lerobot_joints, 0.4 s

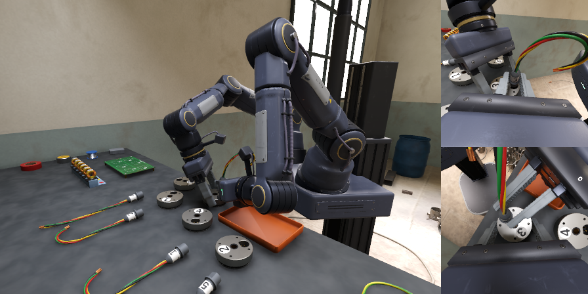R joints -30 79 28 49 -21 84 -112, 416 212 20, -41 10 -91, 24 97 0, 71. L joints 3 45 -49 118 75 95 9, 390 212 56, 34 -91 -25, -94 -35 -2, 23. Torso joints 453. Camera 468 832 321, -11 -96 -25, -99 11 2
{"right_j1.pos": -29.6, "right_j2.pos": 78.6, "right_j3.pos": 27.7, "right_j4.pos": 48.8, "right_j5.pos": -20.5, "right_j6.pos": 83.5, "right_j7.pos": -111.7, "right_grip.pos": 65, "left_j1.pos": 3.4, "left_j2.pos": 45.1, "left_j3.pos": -48.7, "left_j4.pos": 117.7, "left_j5.pos": 75.4, "left_j6.pos": 95.1, "left_j7.pos": 8.8, "left_grip.pos": 21, "t1.pos": 453.2}

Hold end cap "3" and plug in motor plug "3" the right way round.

{"right_j1.pos": -29.7, "right_j2.pos": 78.7, "right_j3.pos": 27.7, "right_j4.pos": 48.7, "right_j5.pos": -20.5, "right_j6.pos": 83.6, "right_j7.pos": -111.7, "right_grip.pos": 56, "left_j1.pos": 2.9, "left_j2.pos": 44.0, "left_j3.pos": -49.1, "left_j4.pos": 118.0, "left_j5.pos": 75.0, "left_j6.pos": 95.1, "left_j7.pos": 9.6, "left_grip.pos": 0, "t1.pos": 453.6}
